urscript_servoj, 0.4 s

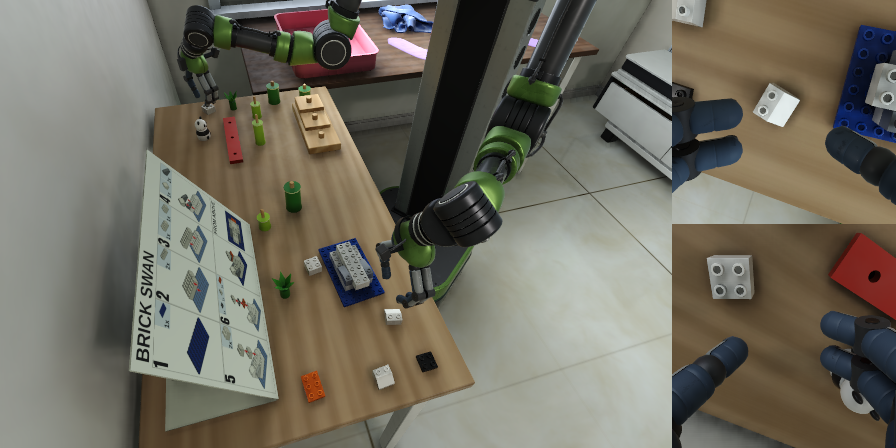R joints 46 13 93 -28 -76 -136, 403 -622 833, 0 0 -100, 1 100 0, 43, tips 0 -31 145, 12 30 147, -12 30 147. L joints 5 19 85 36 -105 63, 624 203 839, 32 1 -95, -41 -90 -15, 44, tips 0 31 129, 12 -30 131, -12 -30 131. Torso joints 616. Base. Camera 994 325 1464, -53 -38 -76, -61 80 2
servoj([0.7986, 0.2232, 1.6219, -0.4845, -1.3337, -2.3670]) # right
rq_move(167) # right
set_thumb([0.000, -0.031, 0.145]) # right
set_index([0.012, 0.030, 0.147]) # right
set_middle([-0.012, 0.030, 0.147]) # right
servoj([0.0892, 0.3354, 1.4763, 0.6323, -1.8303, 1.0929]) # left
rq_move(165) # left
set_thumb([0.000, 0.031, 0.129]) # left
set_index([0.012, -0.030, 0.131]) # left
set_middle([-0.012, -0.030, 0.131]) # left
set_torso([0.616])
set_base([0.000, 0.000, 0.0000])

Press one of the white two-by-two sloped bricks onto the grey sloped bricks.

servoj([0.1112, 0.3799, 1.3697, 0.6522, -1.4960, 1.8800]) # left
set_thumb([0.000, 0.031, 0.130]) # left
set_index([0.012, -0.031, 0.131]) # left
set_base([0.000, 0.000, -0.0005])
